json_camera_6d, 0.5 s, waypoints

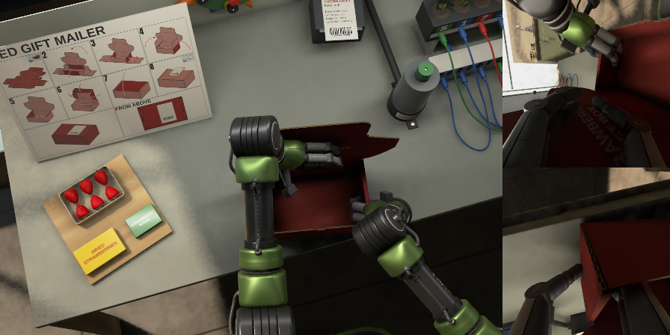R 249 82 1371, -24 -11 96, -96 15 -22, 4, tips 0 -11 144, 12 10 146, -12 9 146. L 159 -11 1261, 85 10 52, -53 30 80, 17, tips 0 17 146, 12 -16 147, -12 -16 147. Base. Camera 2168, 0 -30 -95
{"right": {"position": [0.249, 0.082, 1.371], "rotation": [0.118, 0.983, 0.144, -0.964, 0.148, -0.222], "gripper": 0.004, "thumb": [0.000, -0.011, 0.144], "index": [0.012, 0.010, 0.146], "middle": [-0.012, 0.009, 0.146]}, "left": {"position": [0.159, -0.011, 1.261], "rotation": [0.079, 0.949, -0.305, -0.526, 0.299, 0.796], "gripper": 0.017, "thumb": [0.000, 0.017, 0.146], "index": [0.012, -0.016, 0.147], "middle": [-0.012, -0.016, 0.147]}, "base": [0.000, 0.000, 0.000]}

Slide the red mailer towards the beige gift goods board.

{"right": {"position": [0.241, 0.082, 1.371], "rotation": [0.192, 0.970, 0.151, -0.943, 0.225, -0.245], "gripper": 0.000, "thumb": [0.000, 0.007, 0.135], "index": [0.012, -0.006, 0.139], "middle": [-0.012, -0.007, 0.139]}, "left": {"position": [0.160, -0.011, 1.261], "rotation": [0.079, 0.949, -0.304, -0.526, 0.299, 0.796], "gripper": 0.017, "thumb": [0.000, 0.018, 0.145], "index": [0.012, -0.016, 0.147], "middle": [-0.012, -0.017, 0.146]}, "base": [0.000, 0.000, -0.001]}
